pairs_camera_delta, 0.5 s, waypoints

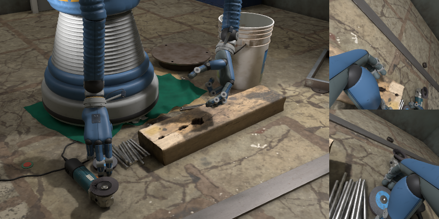R -243 206 1562, -1 87 49, 14 48 -87, 110, tips 27 6 198, 42 143 199, 11 143 200, -18 64 104. L 163 -90 1660, -80 51 -30, -55 -83 8, 116, tips 26 -3 198, 42 -146 200, 11 -146 200, -18 -64 106. Camera 976, 1 -87 -49

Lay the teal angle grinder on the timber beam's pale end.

R: position x=+0 y=-47 z=-29 rotation rx=+0.0 ry=+0.6 rz=+0.0 grip=+13 thumb thumb_x=+0 thumb_y=-8 thumb_z=+0 index index_x=+0 index_y=+9 index_z=+0 middle middle_x=+0 middle_y=+8 middle_z=+0 ring ring_x=+0 ring_y=+0 ring_z=+3 | L: position x=+0 y=+0 z=+0 grip=+1 thumb thumb_x=+0 thumb_y=+1 thumb_z=+0 index index_x=+0 index_y=-1 index_z=+0 middle middle_x=+0 middle_y=-1 middle_z=+0 ring ring_x=+0 ring_y=+0 ring_z=+0
